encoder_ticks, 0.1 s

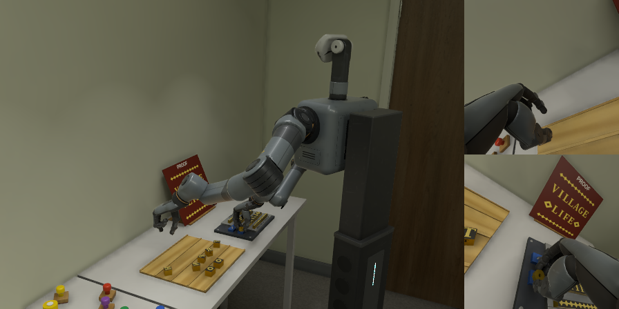R joints 52 6 -106 90 11 -82 115, 365 159 840, 1 0 -100, 100 8 1, 15, tips 16 30 123, 25 62 124, 6 61 124, -13 40 60. L joints -44 63 5 118 14 -45 73, 366 530 934, 3 1 -100, -79 -61 -4, 16, tips 16 -24 123, 25 -68 125, 6 -44 75, -13 -40 66. Torso joints 788. Base. Camera -854 1256 1613, 73 -62 -27, -64 -77 2
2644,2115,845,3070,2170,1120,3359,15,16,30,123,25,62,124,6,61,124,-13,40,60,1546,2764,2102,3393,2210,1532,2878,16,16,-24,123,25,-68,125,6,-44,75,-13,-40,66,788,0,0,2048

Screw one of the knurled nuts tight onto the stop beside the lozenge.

2565,1997,916,2934,2210,939,3515,1,16,31,123,25,62,124,6,61,123,-13,41,60,1547,2765,2100,3391,2210,1533,2878,16,16,-24,123,25,-69,125,6,-44,74,-13,-40,66,788,0,0,2048
